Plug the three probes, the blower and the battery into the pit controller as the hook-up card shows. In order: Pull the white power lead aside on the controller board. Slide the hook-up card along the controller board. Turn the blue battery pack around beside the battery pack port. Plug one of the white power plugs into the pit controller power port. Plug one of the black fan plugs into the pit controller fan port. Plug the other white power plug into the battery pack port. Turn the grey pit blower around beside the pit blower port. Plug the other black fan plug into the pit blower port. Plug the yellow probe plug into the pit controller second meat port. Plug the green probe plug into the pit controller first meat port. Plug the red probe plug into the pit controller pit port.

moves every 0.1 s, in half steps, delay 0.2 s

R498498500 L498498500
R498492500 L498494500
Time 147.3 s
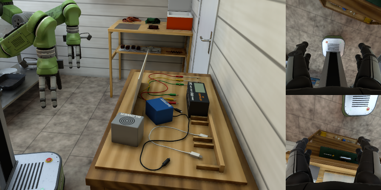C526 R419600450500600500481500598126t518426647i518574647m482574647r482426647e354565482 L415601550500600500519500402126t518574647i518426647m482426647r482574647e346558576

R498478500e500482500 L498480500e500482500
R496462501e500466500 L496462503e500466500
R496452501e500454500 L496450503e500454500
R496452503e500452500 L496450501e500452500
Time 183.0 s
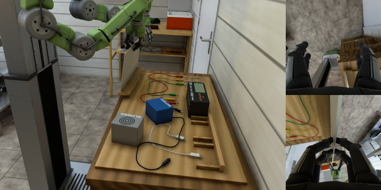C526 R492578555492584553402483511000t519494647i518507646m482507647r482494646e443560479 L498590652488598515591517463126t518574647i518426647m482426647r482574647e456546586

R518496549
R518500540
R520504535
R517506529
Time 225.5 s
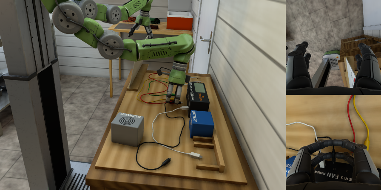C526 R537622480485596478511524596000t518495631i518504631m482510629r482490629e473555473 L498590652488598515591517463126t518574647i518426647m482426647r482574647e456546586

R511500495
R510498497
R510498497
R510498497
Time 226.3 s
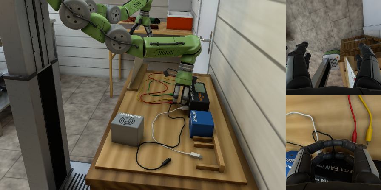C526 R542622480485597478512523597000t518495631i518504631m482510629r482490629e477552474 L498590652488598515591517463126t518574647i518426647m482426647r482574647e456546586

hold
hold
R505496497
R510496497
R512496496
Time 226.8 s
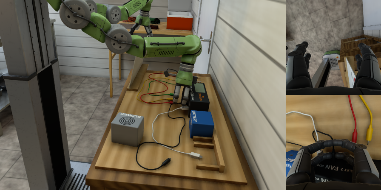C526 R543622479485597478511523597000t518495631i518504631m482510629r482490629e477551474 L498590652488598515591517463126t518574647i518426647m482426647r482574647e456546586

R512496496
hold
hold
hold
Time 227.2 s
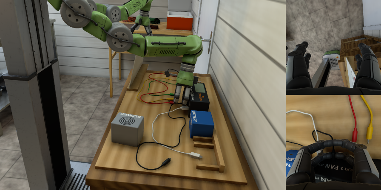C526 R543622479485597479512523597000t518495631i518504631m482510629r482490629e479550474 L498590652488598515591516463126t518574647i518426647m482426647r482574647e456546586

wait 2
R512496496
hold
R513494496
hold
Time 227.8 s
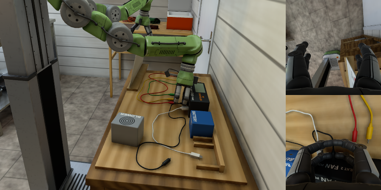C526 R543622479485597479512523597000t518495631i518504631m482510629r482489629e479550474 L498590652488598515591516463126t518574647i518426647m482426647r482574647e456546586

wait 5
R512496496
R507496496
R504496496
R501498497
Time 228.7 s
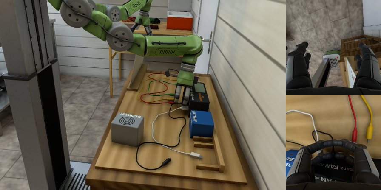C526 R543622479485597479512523597000t518495631i518504631m482510629r482490629e479550474 L498590652488598515591516463126t518574647i518426647m482426647r482574647e456546586

R499498498
R496498497
hold
R496498497
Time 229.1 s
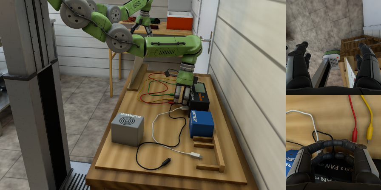C526 R543622479486597478512523597000t518495631i518504631m482510629r482490629e478551474 L498590652488598515591517463126t518574647i518426647m482426647r482574647e456546586

hold
hold
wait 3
Rt501512491i500480485m500483489r500517489
Rt501502496i500493493m500493495r500507495
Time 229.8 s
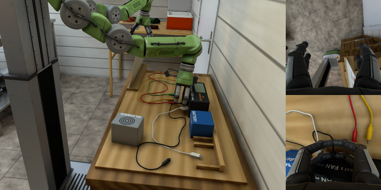C526 R543622479486597478511523597000t518495631i518504631m482510629r482490629e477552474 L498590652488598515591517463126t518574647i518426647m482426647r482574647e456546586

Rt501491499i500509498m500504500r500496500
Rt500487500i500515499m500508501r500492501
Rt500489502i500514501m500509502r500491502
Rt500494501
Rt500498500m500503500r500497500
Rr500499500
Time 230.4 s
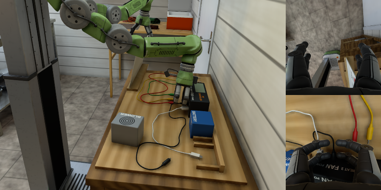C526 R543622479486597478511523597019t519482631i518517630m482518630r482482630e477551474 L498590652488598515591517463126t518574647i518426647m482426647r482574647e456546586

Rm500499500
R497498499
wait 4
R497492499
R499482503
R502466504
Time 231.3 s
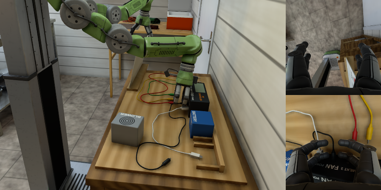C526 R543622479485597478511523597022t519481630i518519631m482519631r482481630e477551474 L498590652488598515591517463126t518574647i518426647m482426647r482574647e456546586

R505450502
R505442488502502499500
R501442466504506498500
R495446442505508497500
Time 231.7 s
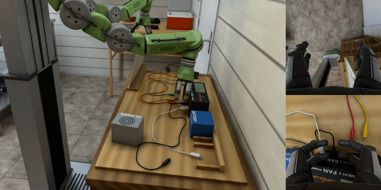C526 R544615480486597479511523597022t519481630i518519631m482519631r482481630e478550474 L498590652488598515591517463126t518574647i518426647m482426647r482574647e456546586

R494450425505510497500
R494458411507510496500
R494472404507512496500
R494486398507512496500
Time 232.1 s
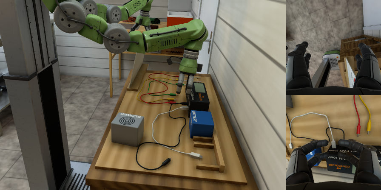C526 R544604468487598483518519597022t519481630i518519631m482519631r482481630e475550466 L498590652488598515591517463126t518574647i518426647m482426647r482574647e456546586

R493496392507512496500
R494498389509514496500
R493500387508514494500
R493502387508514494500
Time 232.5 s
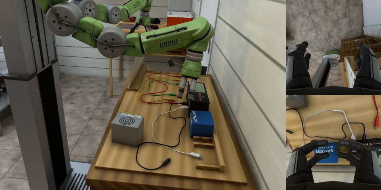C526 R543601447489599490526512596022t519481630i518519631m482519631r482481630e473552455 L498590652488598515591517463126t518574647i518426647m482426647r482574647e456546586

R493510392506512495500
R494522398506512495500
R495540406505512493500
R494554418504510494500
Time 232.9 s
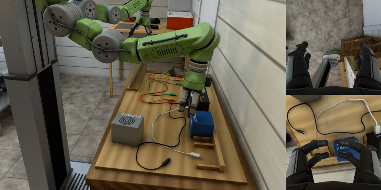C526 R542603425492600497536506593022t519481630i518519631m482519631r482481630e473552444 L498590652488598515591517463126t518574647i518426647m482426647r482574647e456546586

R495560431504508494500
R495552446503506496500
R495536464501504497500
R497518481501502497500
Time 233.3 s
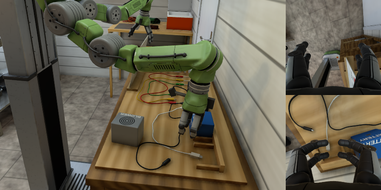C526 R542614409495600501542501591022t519481630i518519631m482519631r482481630e473553436 L498590652488598515591517463126t518574647i518426647m482426647r482574647e456546586

hold
R497500499499500498500
hold
hold
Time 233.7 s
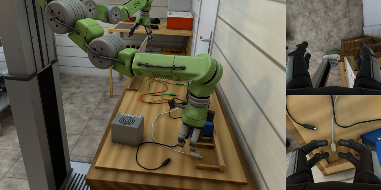C526 R542618405497600502544500590022t519481630i518519631m482519631r482481630e473553435 L498590652488598515591517463126t518574647i518426647m482426647r482574647e456546586

hold
R497510499500496500500
R496520500500494500500
R493532499500492500500
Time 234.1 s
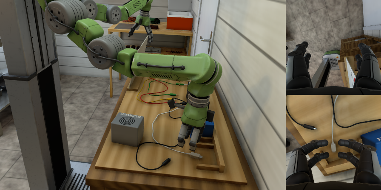C526 R542619405497600502543500590022t519481630i518519631m482519631r482481630e473553435 L498590652488598515591517463126t518574647i518426647m482426647r482574647e456546586

R491536500499492498500
R493536499499494498500
R496530500
R497522499
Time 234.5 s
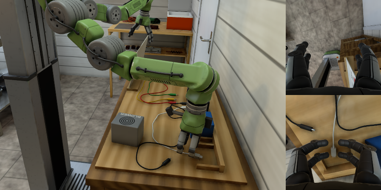C526 R541626405497600501538500592022t519481630i518519631m482519631r482481630e472554435 L498590652488598515591517463126t518574647i518426647m482426647r482574647e456546586

R497516499
R497508499
hold
hold
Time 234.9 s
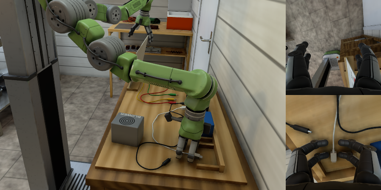C526 R541630405497600501538500593022t519481630i518519631m482519631r482481630e473554435 L498590652488598515591517463126t518574647i518426647m482426647r482574647e456546586

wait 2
Rt500505500i500495500m500495500r500505500
hold
Ri500495500m500495500r500505500
Rt500503500i500495500m500495500r500505500
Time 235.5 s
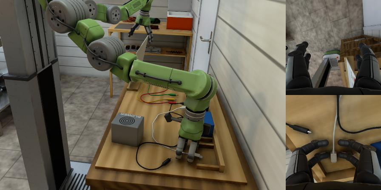C526 R541630405497600501538500593015t519485630i518516631m482516631r482484630e472554435 L498590652488598515591517463126t518574647i518426647m482426647r482574647e456546586

Ri500495500m500500499r500499500
Rt500503500i500495500m500500499r500499500
Rt500503500i500495500m500500499
Rt500504500i500495500
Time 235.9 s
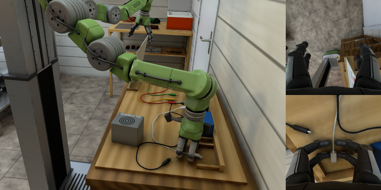C526 R541630405497600501538500593007t519488631i518510631m482515631r482484631e472554435 L498590652488598515591517463126t518574647i518426647m482426647r482574647e456546586

Rt500504500i500495500
Rt500504500i500495500
Rt500503500i500495500
Rt500504500i500494499
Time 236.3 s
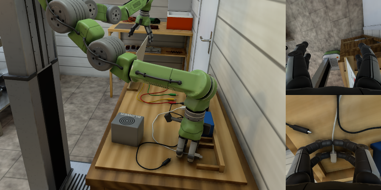C526 R541630405497600501538500593000t519492631i518506631m482515631r482484631e472554435 L498590652488598515591517463126t518574647i518426647m482426647r482574647e456546586

Rt500505499
Rt500503497i500494496m500496498r500505498
Rt500509493i500485489m500487493r500513493
Rt500514489i500478483m500480488r500520488
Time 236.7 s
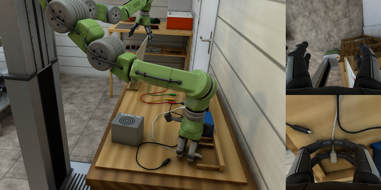C526 R541629405497600501538500593000t519492633i518505633m482515630r482484631e472554435 L498590652488598515591517463126t518574647i518426647m482426647r482574647e456546586

Rt500515488i500477481m500479487r500521487
hold
Rm500480488
Ri500477482
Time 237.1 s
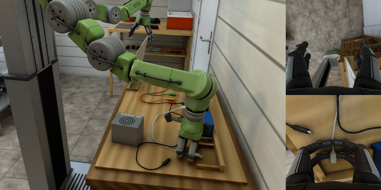C526 R541630405497600501538500593000t519493631i518505632m482513630r482486630e472554435 L498590652488598515591517463126t518574647i518426647m482426647r482574647e456546586

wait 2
R498494501
R496484502
R491478504500498500500
R484474513500494500500
R472478525500488500500
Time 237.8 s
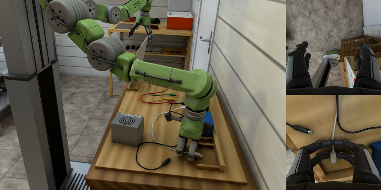C526 R540628405497600501538500593000t519493631i518505632m482513630r482486630e471555435 L498590652488598515591517463126t518574647i518426647m482426647r482574647e456546586

R461480538501482502500
R455484549502478504500
R459486556502478504500
R472490565501482502500
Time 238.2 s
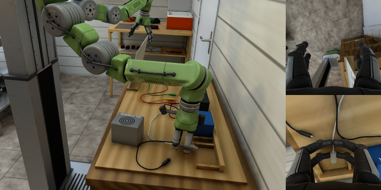C526 R535624411497600501529500596000t519493631i518505632m482513630r482486630e464561441 L498590652488598515591517463126t518574647i518426647m482426647r482574647e456546586

R487494572501486502500
R498498572501488502500
R504500570501490502500
R506500562500492500500
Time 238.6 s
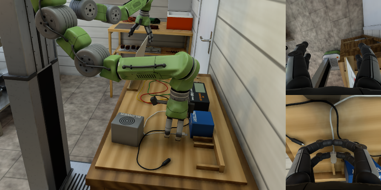C526 R530622425495600500516500599000t519493631i518505632m482513630r482486630e459564447 L498590652488598515591517463126t518574647i518426647m482426647r482574647e456546586

R507500550
R506500539502498499500
R507498528502498499500
R504500516
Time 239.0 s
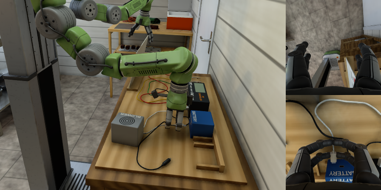C526 R532622437495600500512501599000t519493631i518505632m482513630r482486630e459565451 L498590652488598515591517463126t518574647i518426647m482426647r482574647e456546586

R501500506
R498500501
hold
hold
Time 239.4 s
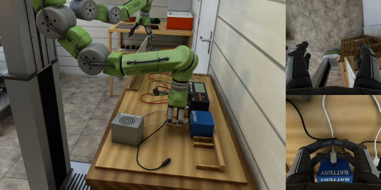C526 R533622441495600500511500599000t519493631i518505632m482513630r482486630e459565452 L498590652488598515591517463126t518574647i518426647m482426647r482574647e456546586

hold
hold
hold
hold
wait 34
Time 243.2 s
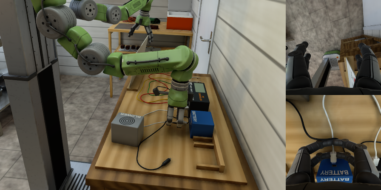C526 R533622441495600500511500599000t519493631i518505632m482513630r482486630e459565452 L498590652488598515591517463126t518574647i518426647m482426647r482574647e456546586

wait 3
R506500499501500502500
R513500498502502504500
R515498499
R513498498
R513498498500500500500
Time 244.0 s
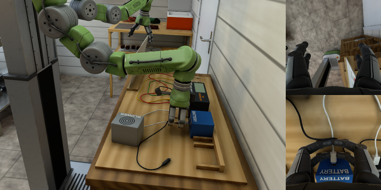C526 R535622441493600501512500599000t519493631i518505632m482513630r482486630e463563452 L498590652488598515591517463126t518574647i518426647m482426647r482574647e456546586

R512498496
R512498496m500480487
R512498496
hold
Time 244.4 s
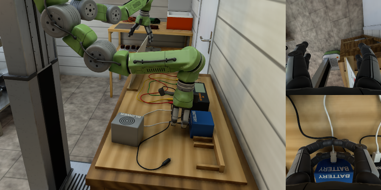C526 R537622441493600501512500599000t519493631i518505632m482513630r482486630e465561451 L498590652488598515591517463126t518574647i518426647m482426647r482574647e456546586

hold
hold
R505496497
hold
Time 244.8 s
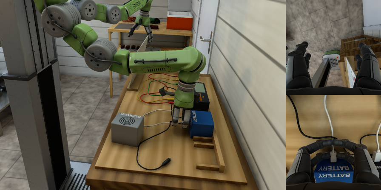C526 R538623441493600501512500599000t519493631i518505632m482513630r482486630e466561451 L498590652488598515591517463126t518574647i518426647m482426647r482574647e456546586

hold
hold
R505496497
R510496497
R512496496
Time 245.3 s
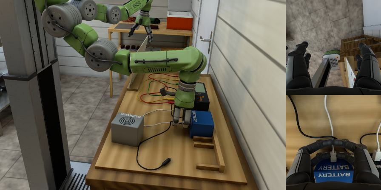C526 R538622441493600501512500599000t519493631i518505632m482513630r482486630e466561451 L498590652488598515591517463126t518574647i518426647m482426647r482574647e456546586

R514496497
hold
hold
R513496495
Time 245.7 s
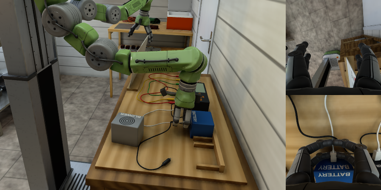C526 R539623441493600501512500599000t519493631i518505632m482513630r482486630e467560451 L498590652489598515591516463126t518574647i518426647m482426647r482574647e456546586

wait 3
R516494496
R518494495
hold
R518494495
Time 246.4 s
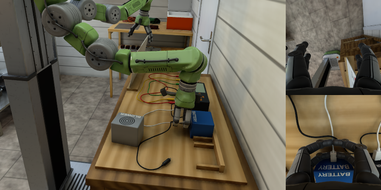C526 R539623441493600501512500599000t519493631i518505632m482513630r482486630e468560451 L497590652489598515591516463126t518574647i518426647m482426647r482574647e456546586

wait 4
R514494497
R510496497
R505496497
R502496499
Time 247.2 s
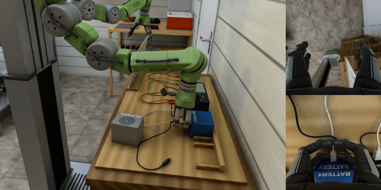C526 R539623441493600501512500599000t519493631i518505632m482513630r482486630e467560451 L498590652488598515591516463126t518574647i518426647m482426647r482574647e456546586

R499496498
R497496499
R497496499
R497498499
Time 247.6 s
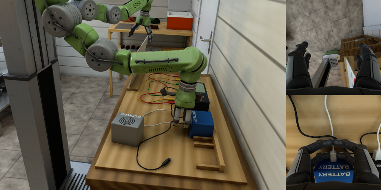C526 R539622441493600501512500599000t519493631i518505632m482513630r482486630e466561451 L498590652488598515591517463126t518574647i518426647m482426647r482574647e456546586

R497498499
hold
hold
hold
hold
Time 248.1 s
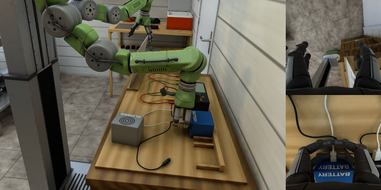C526 R539622441493600501512500599000t519493631i518505632m482513630r482486630e466561451 L498590652488598515591517463126t518574647i518426647m482426647r482574647e456546586

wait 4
Rt500513491i500478484m500481489r500519489
Rt500496506i500497503m500497505r500504505
Rt500463517i500536517m500531518r500470518
Rt500448515i500559514m500548516r500453516
Rt500451508i500554509m500547509r500453509
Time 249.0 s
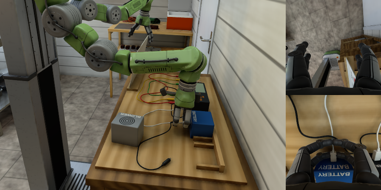C526 R539622441493600501512500599007t519485639i518508638m482517638r482482638e466561451 L498590652488598515591517463126t518574647i518426647m482426647r482574647e456546586

Rt500471499i500536499m500531500r500469500
Rr500486498
Rm500505499r500495499
Ri500502499
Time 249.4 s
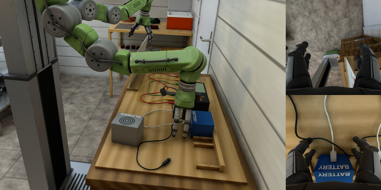C526 R538622441493600501512500599114t519435647i518564648m482565647r482435647e466561451 L498590652488598515591517463126t518574647i518426647m482426647r482574647e456546586

hold
hold
hold
R497496499
R496486497
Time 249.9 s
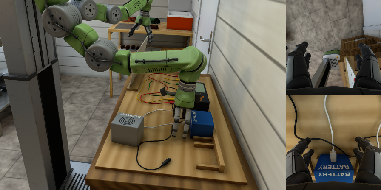C526 R538622441493600501512500599117t519433647i518566647m482566647r482434647e466561451 L498590652488598515591517463126t518574647i518426647m482426647r482574647e456546586

R495472498
R492456497500504500500
R483446497499510498500
R470444493500524496500
